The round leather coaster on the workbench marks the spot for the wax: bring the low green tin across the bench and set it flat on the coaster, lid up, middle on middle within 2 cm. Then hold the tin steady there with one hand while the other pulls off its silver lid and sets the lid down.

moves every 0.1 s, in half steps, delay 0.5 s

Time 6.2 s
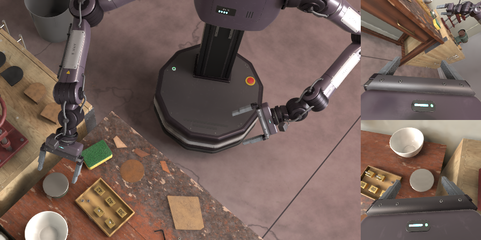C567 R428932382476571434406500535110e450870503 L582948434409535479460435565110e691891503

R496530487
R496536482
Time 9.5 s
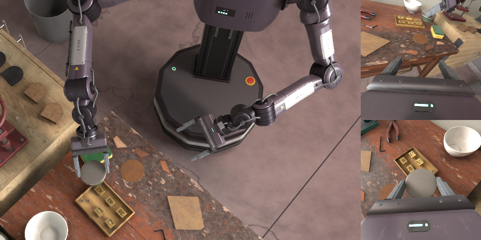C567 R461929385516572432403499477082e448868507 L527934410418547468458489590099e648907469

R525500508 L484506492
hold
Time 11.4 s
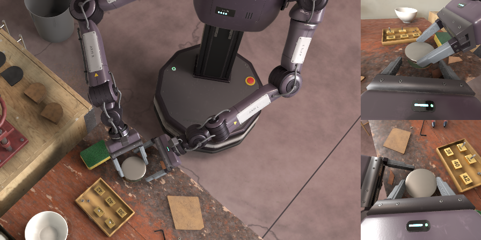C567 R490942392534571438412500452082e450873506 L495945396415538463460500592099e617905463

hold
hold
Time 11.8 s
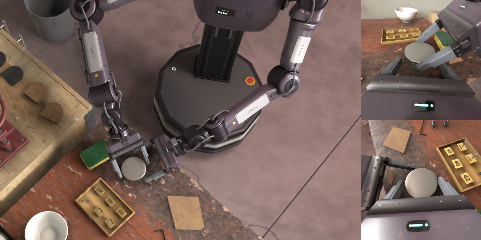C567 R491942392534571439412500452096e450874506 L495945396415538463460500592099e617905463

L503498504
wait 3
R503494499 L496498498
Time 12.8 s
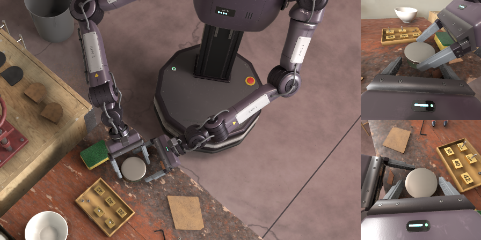C567 R491942392534571438412500452096e450873506 L495945396415538463460500592099e616904463

R502496501
R502498501500500500460
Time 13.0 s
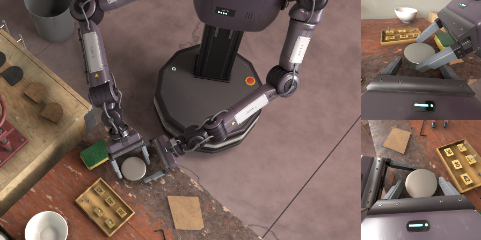C567 R491941391534571438412500452096e450873506 L494946395415538463460500592099e615904463

R502498501500500500490 L504498502500500500460
R502498501499500502490 L503498504500500500460
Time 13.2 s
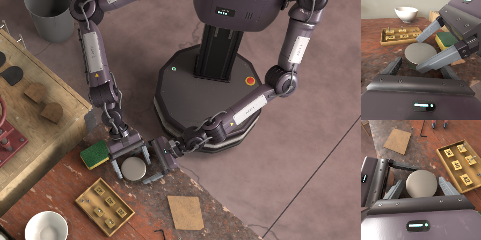C567 R491941391534571438412500452096e450873506 L493946394415538463459500591099e613903462

R501498503499500502490 L503498504500500500490
L503498504500500500490
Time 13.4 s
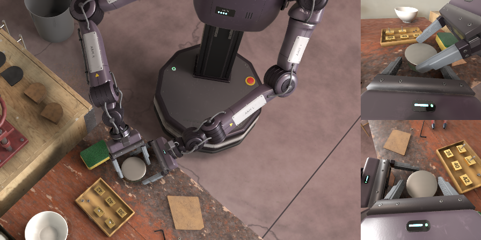C567 R491940391533571438412500452082e450873506 L493946394415538463460500591093e613903462

L504498502500500500490
hold
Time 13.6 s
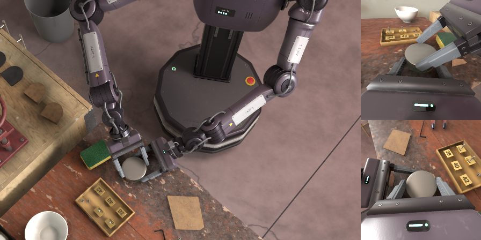C567 R491940391533571438412500452082e450873505 L493946394416538462459500591074e613903462

hold
hold
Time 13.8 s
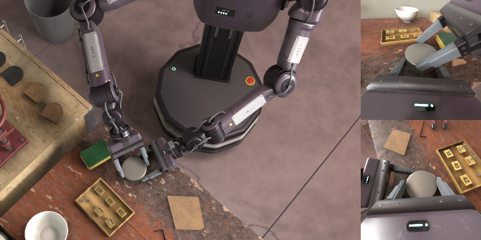C567 R491940391533571438412500452082e450873506 L493946394416538462459500591073e613903463

hold
R502496501 L504502502
L504506502
R502492501 L504508502
R502490501 L504512502
R502484501 L504514502
R502488501 L503516504
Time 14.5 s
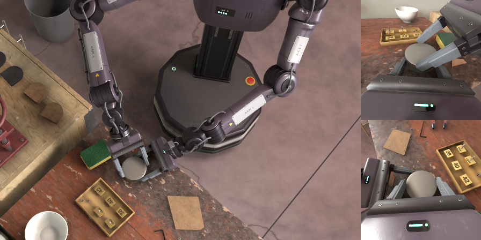C567 R491940391533571438412500453082e450873506 L493946394415538462459500591073e613903463

R500486500
R502484501 L503518504
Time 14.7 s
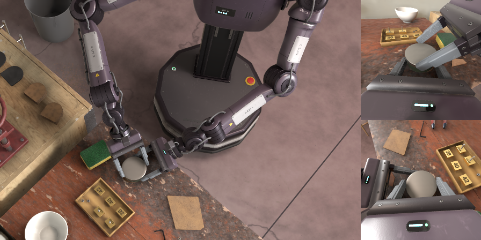C567 R491940391533571438412500453082e450873506 L493946394415537462459500591073e613903463

R502480501
R502478501
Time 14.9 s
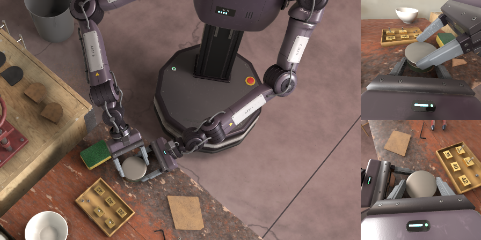C567 R491939391533571438412499452082e450873506 L493946394415537462459500591073e613903463

R500482500 L503516504
R500488500
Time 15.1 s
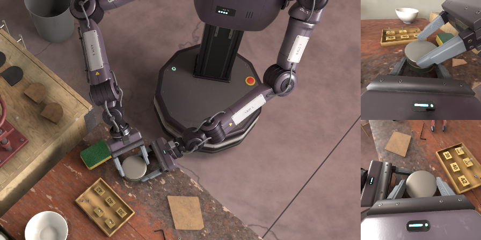C567 R491937391533571438412499452082e450872506 L493946394415537462459500591073e612903463

hold
R502496501
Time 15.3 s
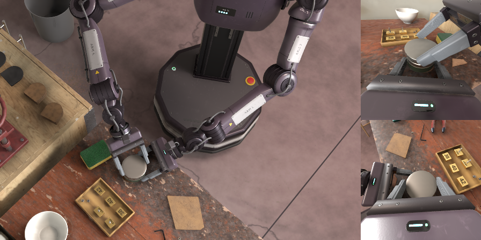C567 R491935391533571438412499453082e449872506 L493946394415536462459500591073e612903463

hold
hold
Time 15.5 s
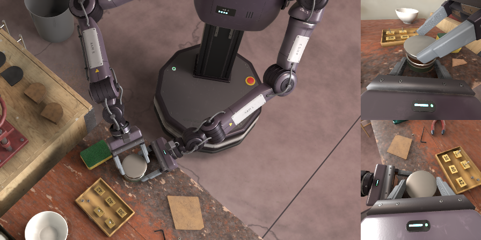C567 R491933391533571438412499452082e449871506 L493946394415536462459500591073e612903463

R478498496500504500500 L503514504
R453498490500512500500 L503512504
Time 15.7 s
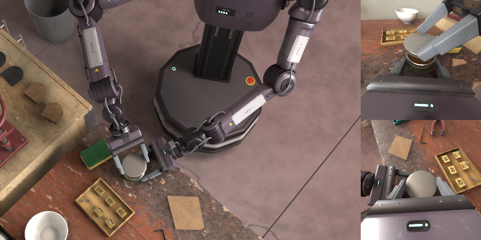C567 R491933391533571438412499452082e449871506 L493946394415536462459500591073e612903463

R431498486500520500500 L503510504
R418500481500528500500 L503508504
R410498479500534500500 L503506504
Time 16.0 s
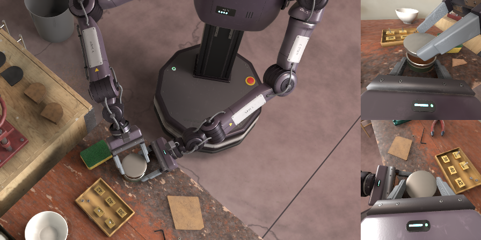C567 R491932391533571438412499452082e449871506 L493946394415536462459500591073e612903463

R407498480500536500500 L503504504
R406498482500536500500 L503502504
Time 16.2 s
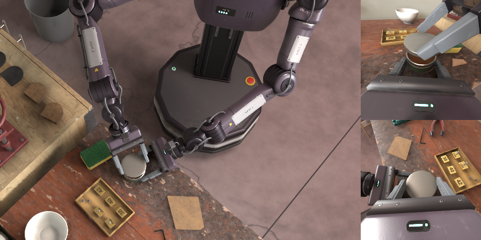C567 R488932390531571437411499455082e449870507 L493946394415536462459500591073e613903463

R408498483499538502500
R406496482499538502500
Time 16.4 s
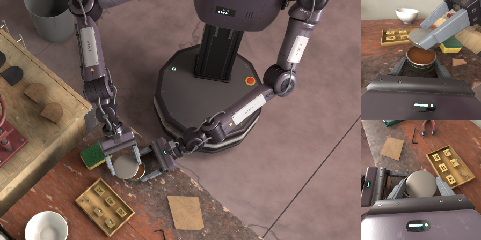C567 R477933388524571434406500466082e448870507 L493946394415536462459500591073e613903463

R406496482500536500500
R410506484500530500500
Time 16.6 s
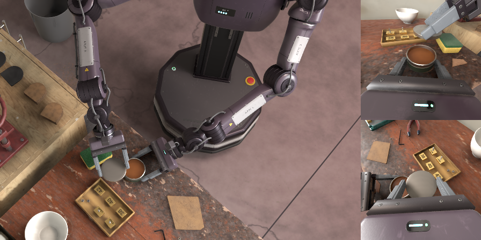C567 R469933386517571432403500476082e448870507 L493946394415537462459500591073e613903463

R422518486499524502500
R446534491
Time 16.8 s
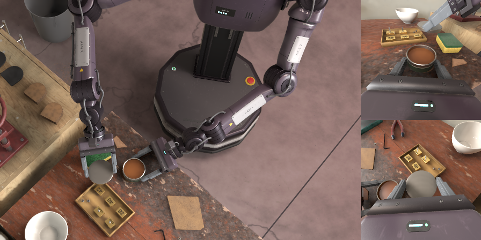C567 R458933384508571431401500489082e449870506 L493946394415537462459500591073e613903463

R470548496499504502500
R487548500
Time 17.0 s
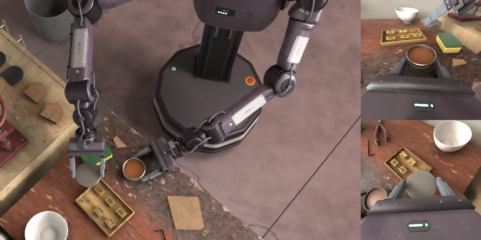C567 R445932381495571430400500507082e450871504 L493946394415537462459500591073e613903463

R497540501500500500500
R504528502
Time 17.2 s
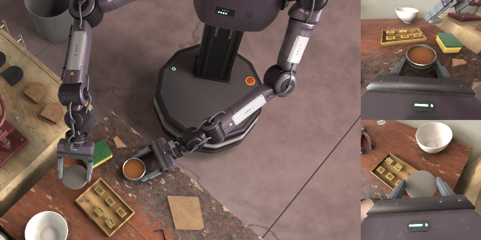C567 R437934379490571431401500515082e451872502 L493946394415537462459500591073e613903463

R504518502
R504506502
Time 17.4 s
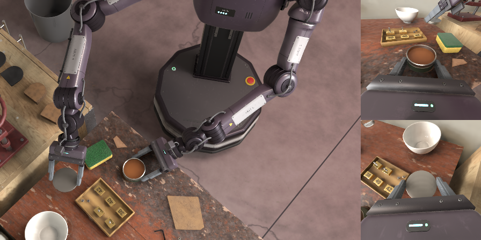C567 R432940378487571431402500518082e453874499 L493946394415537462459500591073e613903463

hold
hold
